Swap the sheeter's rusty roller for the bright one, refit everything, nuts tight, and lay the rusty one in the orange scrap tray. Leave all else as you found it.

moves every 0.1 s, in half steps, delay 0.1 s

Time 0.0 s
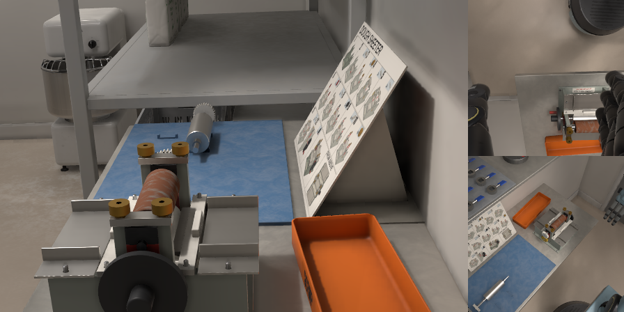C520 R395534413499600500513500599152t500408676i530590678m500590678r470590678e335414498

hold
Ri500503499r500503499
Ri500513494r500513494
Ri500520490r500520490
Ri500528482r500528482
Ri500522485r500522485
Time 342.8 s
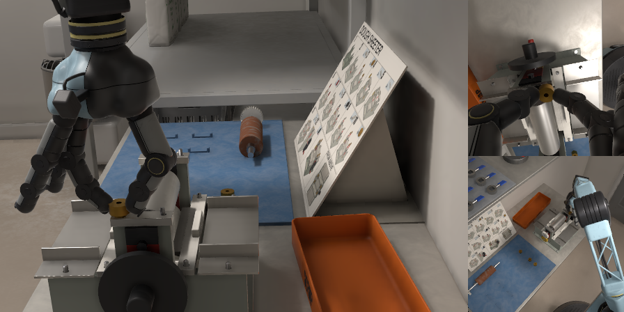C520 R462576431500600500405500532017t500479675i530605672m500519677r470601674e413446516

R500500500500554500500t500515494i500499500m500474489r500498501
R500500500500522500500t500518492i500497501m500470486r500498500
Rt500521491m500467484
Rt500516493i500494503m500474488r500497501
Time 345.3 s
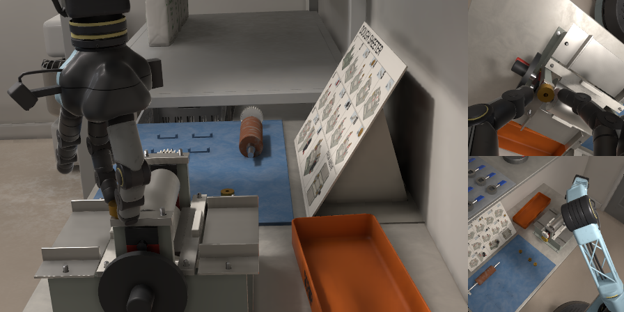C520 R462576431500600500454500589032t500471675i530621661m500527678r470619662e420451523

Ri500504496r500504496
Ri500505496r500503497
R500500500500472500500i500502498r500505496
R498500501500434500500
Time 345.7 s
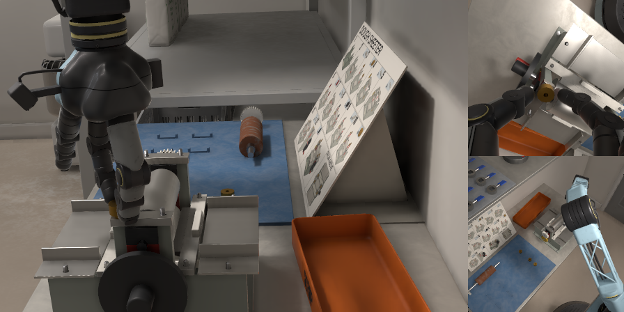C520 R462576431500600500453500588032t500472675i530625657m500527678r470621661e420451523

R497500500499410498500
R499498498499404498500i500502498r500501499
R500498500499404498500
R500498500499404498500
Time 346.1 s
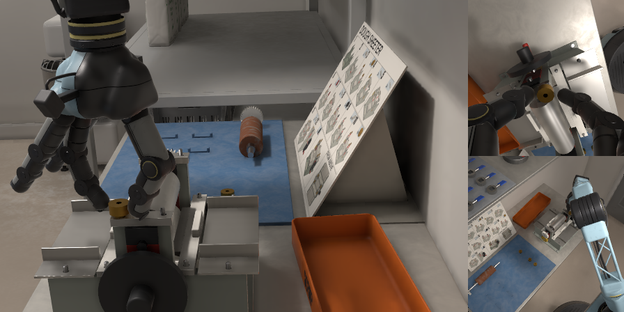C520 R462576431500600500409500541032t500472675i530622660m500527678r470625657e415447518

R500498500500412500500i500503497m500498500
R500500500500448500500t500504500m500495500
R501500502500482500500
Rm500495500
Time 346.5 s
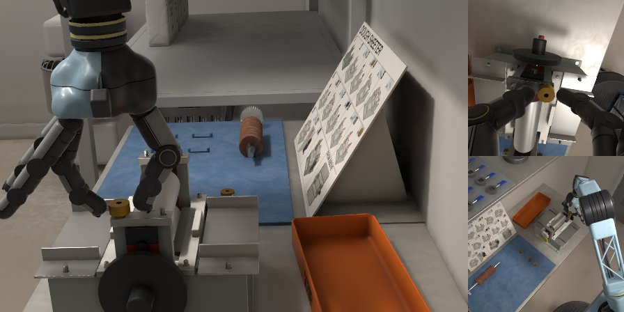C520 R462576431500600500400500492028t500473675i530622660m500524678r470625657e410444513

Rt500504501m500495500
Rm500500499
Rt500504501m500501500
Rt500501500i500503497m500497499
Rt500511496i500501499m500479493r500497503
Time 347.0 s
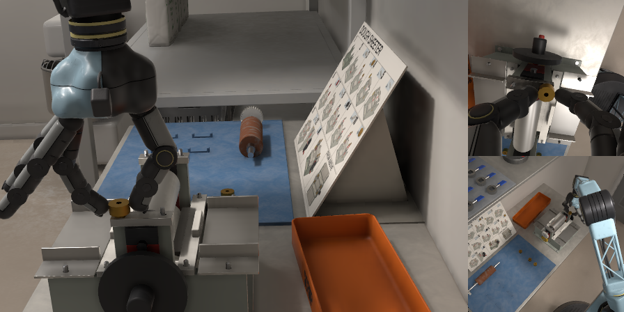C520 R462576431500600500400500492022t500477676i530621660m500523678r470625657e410444513

Rt500520491i500497502m500464484r500493506
R500500500500510500500t500527487i500494505m500457477r500493506
R502500499500542500500i500493505m500459478r500492506
R502500499500570500500t500527487i500495504m500459478r500492506
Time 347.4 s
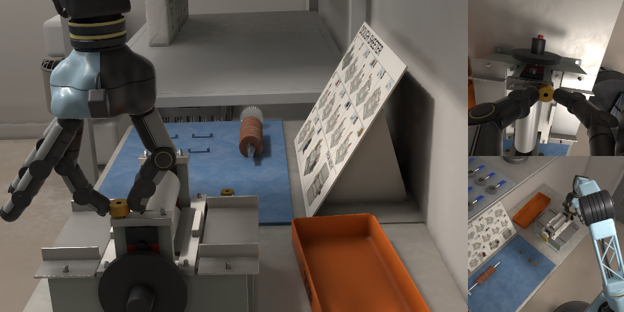C520 R462576431500600500400500498017t500479675i530615666m500519677r470619662e410444513

R500498500500554500500i500495503r500492506
R500498500500522500500i500494504r500492505
Rr500492505
Ri500494503r500492505
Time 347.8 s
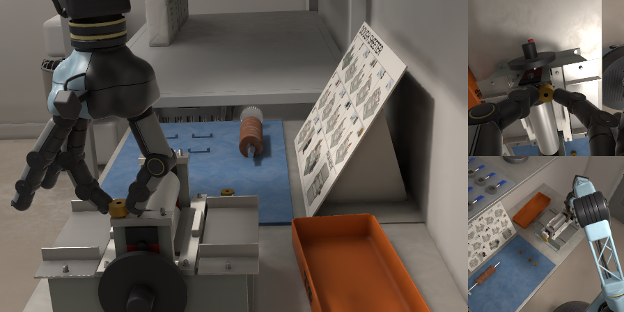C520 R462576431500600500404500529017t500479675i530608670m500519678r470609669e413446516

Rr500492505
hold
Ri500495503
Ri500494503
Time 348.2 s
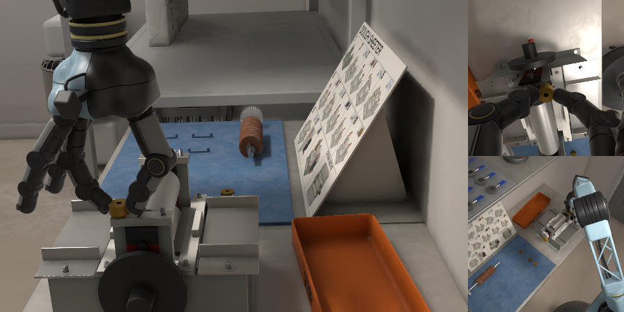C520 R462576431500600500404500529017t500479675i530603672m500519678r470601674e413446516

R500496500
hold
Ri500497501
hold
R500498500500522500500
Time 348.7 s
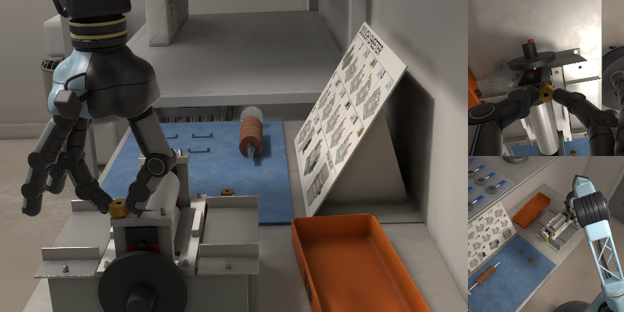C520 R462576431500600500404500529017t500479675i530596676m500519678r470600675e413446516

R500498500500558500500
R500498500500574500500
R500498500500548500500
hold
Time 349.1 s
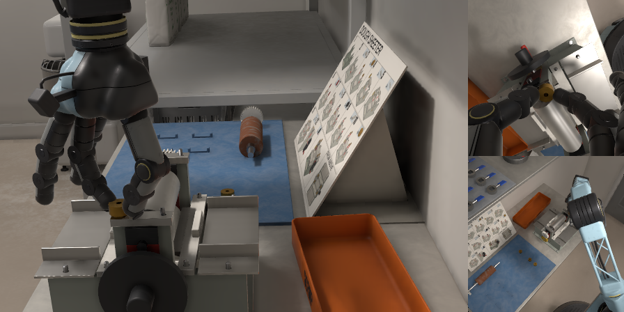C520 R462576431500600500422500562017t500479675i530595676m500519678r470600675e416448519

R499498498500502500500
hold
R499498498500508500500
R497498500500534500500
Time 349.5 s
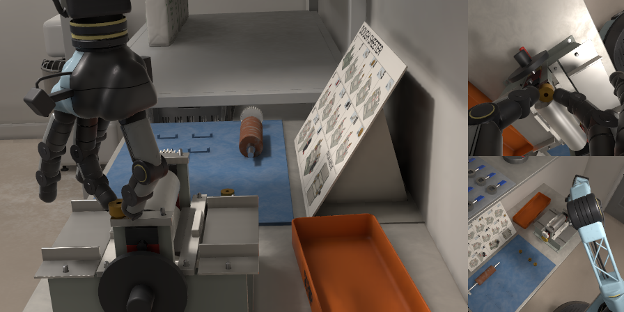C520 R462576431500600500423500564017t500479675i530595676m500519678r470600675e417449520

R498498501500552500500
R498498501500538500500
hold
R497498500
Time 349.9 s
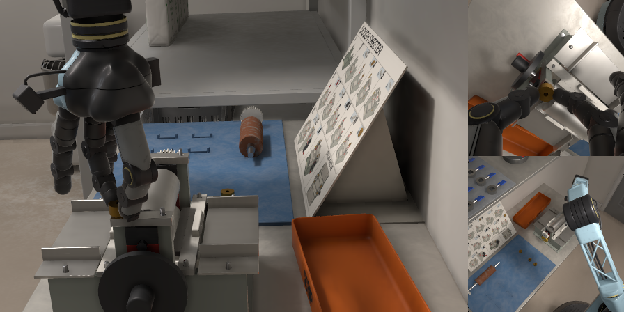C520 R462576431500600500442500581017t500479675i530595676m500519678r470600675e419450522

hold
Rt500518493m500472488
Rt500504499m500493498
Rt500499500m500500501
Rm500501500
Rt500500499
Rt500500499m500500499
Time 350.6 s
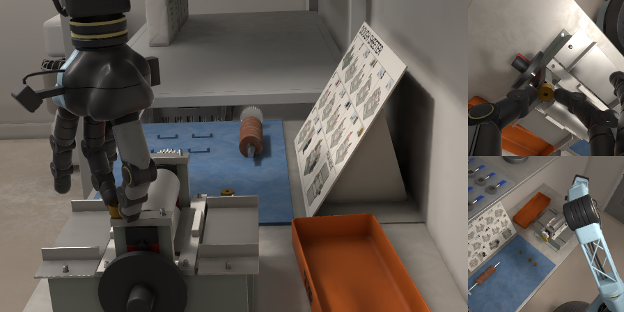C520 R462576431500600500442500581021t500476676i530595676m500521679r470600675e419450522

Rt500497499m500503499
Rt500495499i500512494m500505499r500510494
Rt500495500i500517491m500505500r500514491
Ri500520488r500515491
Rt500499501i500516489r500513490
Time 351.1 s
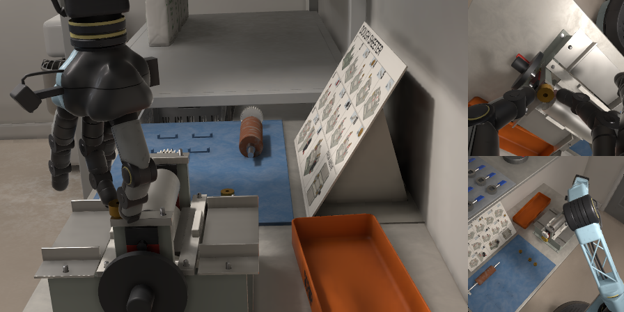C520 R462576431500600500442500582030t500472675i530604672m500525678r470607671e419450522

Ri500514490r500512490
Ri500510492r500509492
Rr500506495
hold
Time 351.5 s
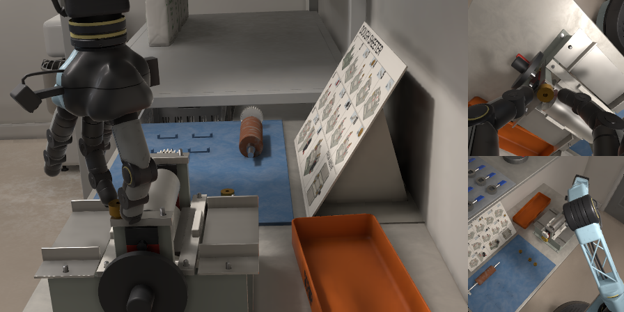C520 R462576431500600500442500582032t500471676i530622660m500527678r470621659e419450522

R500496500
R500486500
R500474503500498500500t500499500m500501500
R502458509500490500500
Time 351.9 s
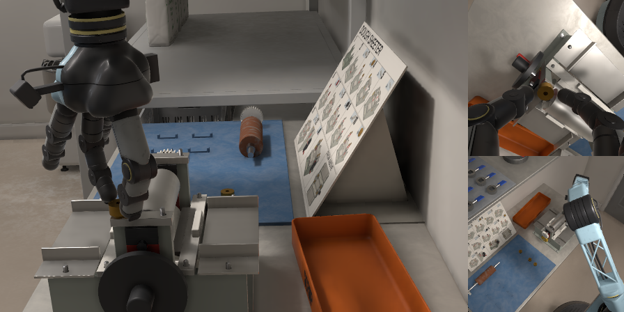C520 R462574431500600500442500582032t500471676i530624658m500527678r470624657e419450522

R509450524500478500500
R517458553500464500500t500499500m500501500
R525472582500452500500
R533486605498444501500
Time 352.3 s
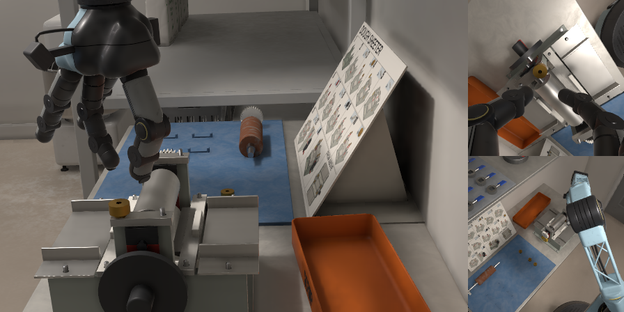C520 R464566439500600500427500569034t500470676i530624657m500528678r470624657e414444526

R536494615498438501500
R538498621500436500500
R537498619500436500500
R537498619500438500500
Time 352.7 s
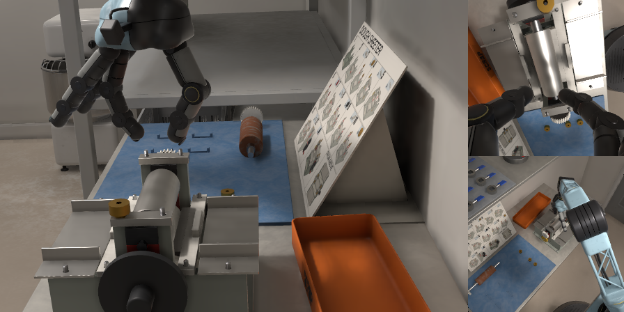C520 R471564463500600500404500530035t500470676i530624657m500528678r470624657e408436537

R538500621500438500500
R540500620500436500500
R537500619501436502500
R537500619503438500500
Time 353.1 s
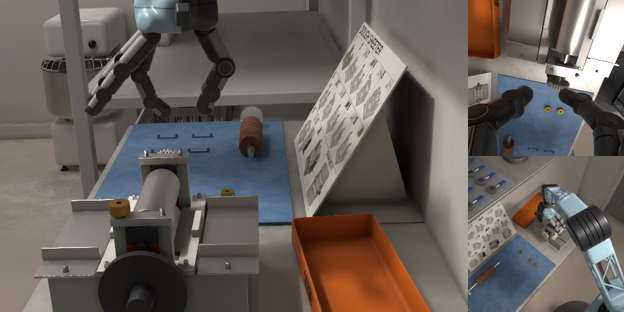C520 R479564488500600499401500483035t500470676i530624657m500528678r470624657e403432546

R537502619502438499500
R537512616502436499500
R535530611500436500500
R531560596500438500500
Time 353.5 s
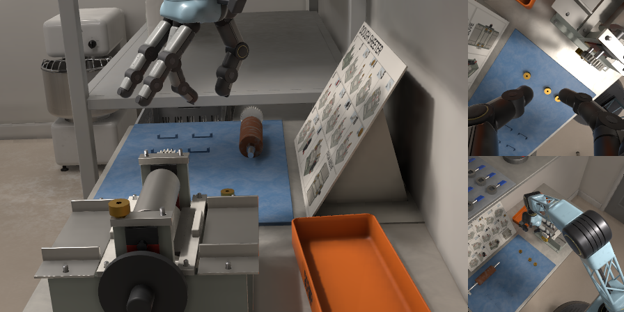C520 R487566513500600500420500440035t500470676i530624657m500528678r470624657e401430553

R524586578500438500500
R518604555502436499500
R512612534502438499500
R505610516502444499500
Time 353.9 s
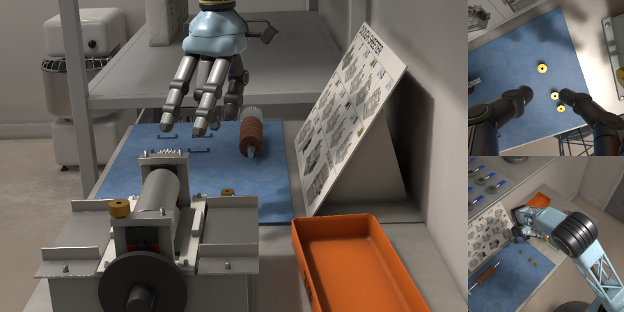C520 R491585528499600499456499410035t500470676i530624657m500528678r470624657e409437555

R499598506500452497500
R500582500500460497500
R497564497500470497500
R500544497502482499500
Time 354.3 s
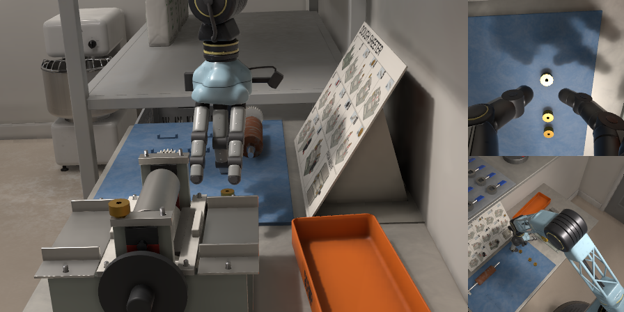C520 R492604530500600500489499401035t500470676i530624657m500528678r470624657e419446550

R499528498502490499500
R500512497
hold
hold
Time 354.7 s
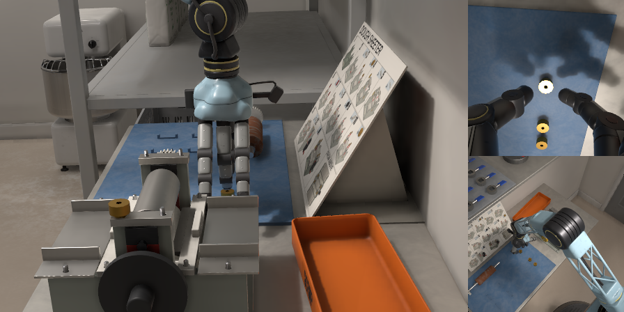C520 R492609529500600500496500400035t500470676i530624657m500528678r470624657e422450548

hold
R500508500
R500520500
R497530500
R497532500
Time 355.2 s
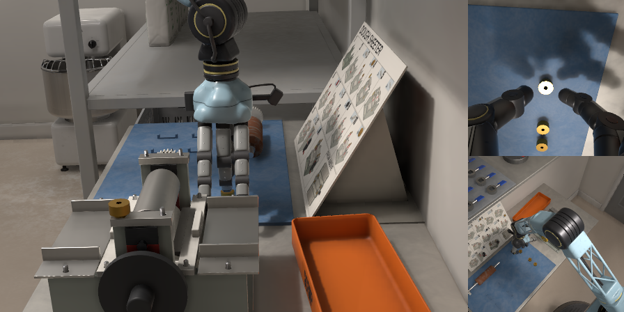C520 R492611529500600500496500400035t500470676i530624657m500528678r470624657e423451547

R500526500
R500516500
hold
hold
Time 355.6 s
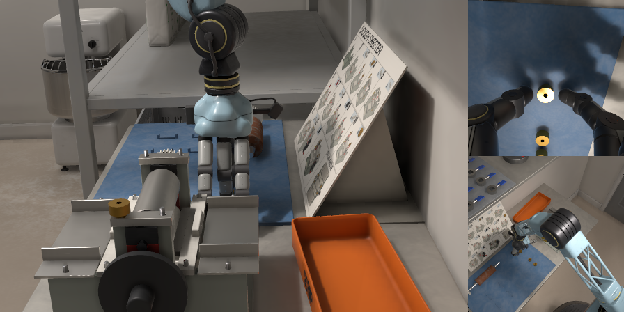C520 R492617529500600500496500400035t500470676i530624657m500528678r470624657e425454547

R500500500t500502500m500498500
Rt500505500m500495500
hold
Rt500505500m500495500
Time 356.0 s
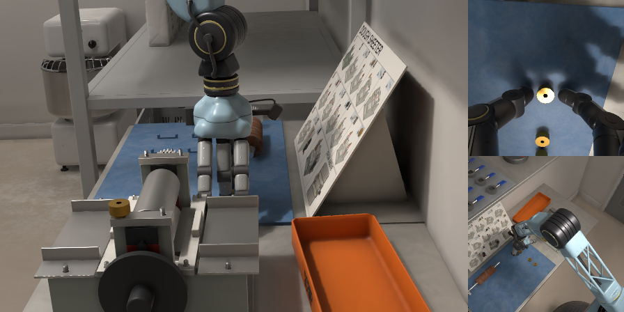C520 R491617529500600500496500400032t500471676i530624657m500527678r470624657e425454547

Rt500505500m500495500
Rt500505500m500495500
Rt500505500m500495500
Rt500503499m500495499
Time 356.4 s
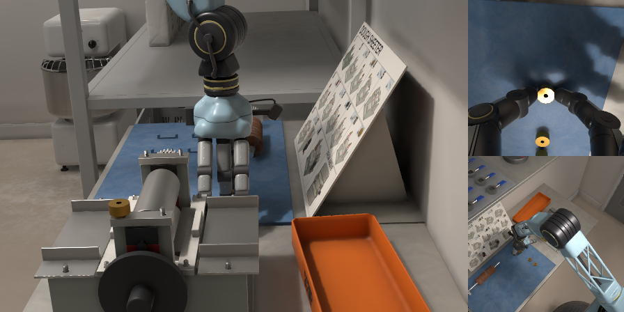C520 R491617529500600500496500400021t500476676i530624657m500521678r470624657e425454547

Rt500510496i500495504m500485494r500495504
Rt500516493i500493506m500475488r500493506
Rt500518492i500493506m500471486r500492506
Rt500519492i500492506r500492506
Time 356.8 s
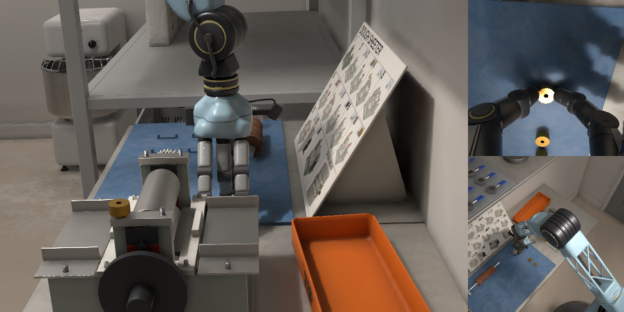C520 R491617529500600500496500400018t500479676i530621660m500520678r470621660e425454547

Ri500492506r500492506
Rt500518493i500492506r500492505
Ri500492505r500492505
R500498500i500492505r500492505
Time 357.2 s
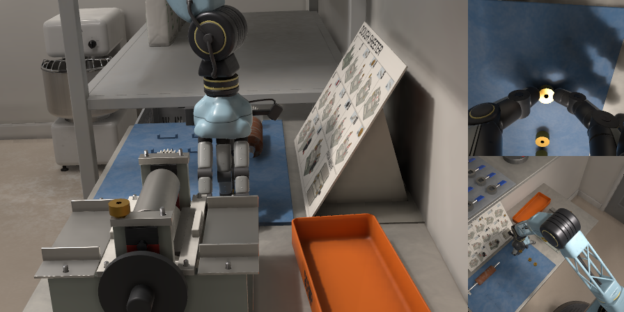C520 R491617529500600500496500400017t500479675i530612667m500519677r470612667e425454547

R500488500i500493504r500492505
R500476500500496500500i500493504r500492505
R499460498500478500500i500494503r500491504
R499446498500458500500e471464477
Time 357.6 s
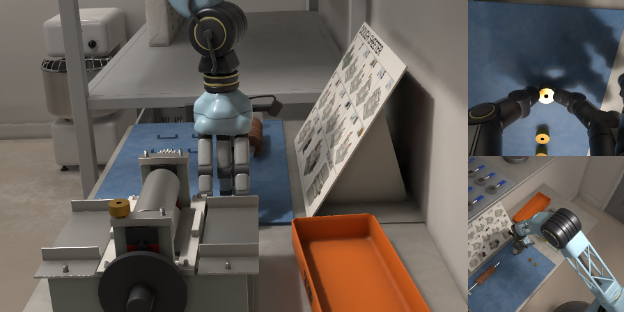C520 R492615529500600500497500400017t500479675i530603673m500519677r470602673e424453547

R500426500500440500500i500496502r500495502e461454470
R499410498500428500500e451448468
R497396497498414501500i500496501e443444464
R498388491498406501500
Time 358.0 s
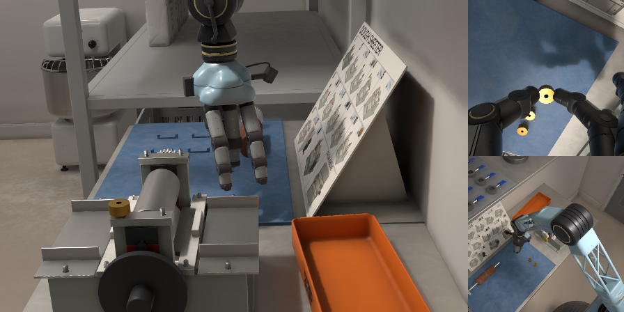C520 R491600529500600500536500407017t500479675i530598675m500519677r470595676e416444542

R496388483500406500500
R494394474500408500500
R492408458500412500500
R491420443500416503500
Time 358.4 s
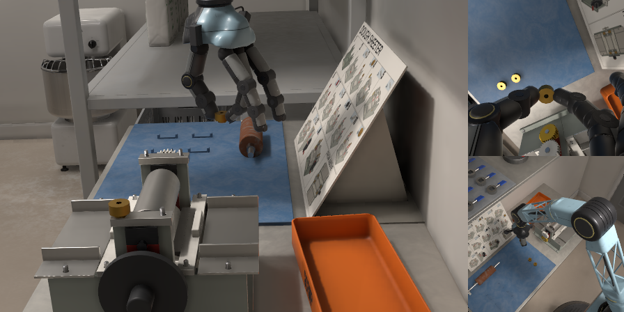C520 R491577526501600499587499451017t500479675i530595676m500519677r470595676e403432533

R489438432500420503500
R487456423500422500500
R484474416500424500500
R484486410500424500500
